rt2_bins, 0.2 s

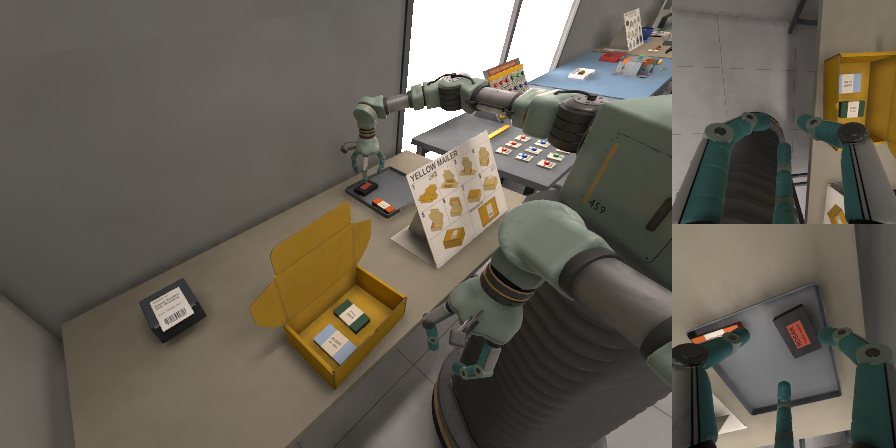R 427 -662 103, 0 1 -100, -32 -95 -1, 87, tips 0 -51 146, 45 25 146, -44 26 146. L 444 133 229, 28 1 -96, 87 -42 25, 36, tips 0 26 147, 22 -13 146, -22 -13 146. Base. Camera 626 357 703, -5 -77 -64, -99 11 -6

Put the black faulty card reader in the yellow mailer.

0 128 128 128 128 128 128 99 128 128 128 128 128 128 128 128 128 128 128 128 128 128 128 190 128 128 128 128 128 128 128 128 128 128 128 128
